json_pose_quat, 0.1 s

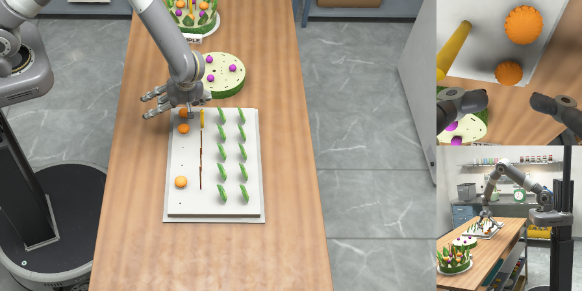R 525 -204 80, 6 34 -94, -97 23 2, 46, tips 0 -36 158, 30 125 157, 0 33 160, -30 124 157. Base. Camera 182 -1234 1293, 25 55 -80, 92 -40 1
{"arm": {"position": [0.525, -0.204, 0.080], "rotation": [0.130, -0.609, 0.773, 0.117], "gripper": 0.046, "thumb": [0.000, -0.036, 0.158], "index": [0.030, 0.125, 0.157], "middle": [0.000, 0.033, 0.160], "ring": [-0.030, 0.124, 0.157]}, "base": [0.000, 0.000, 0.000]}

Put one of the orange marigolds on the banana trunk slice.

{"arm": {"position": [0.525, -0.204, 0.072], "rotation": [0.130, -0.610, 0.773, 0.117], "thumb": [0.000, -0.035, 0.158], "index": [0.030, 0.124, 0.157], "ring": [-0.030, 0.124, 0.158]}}
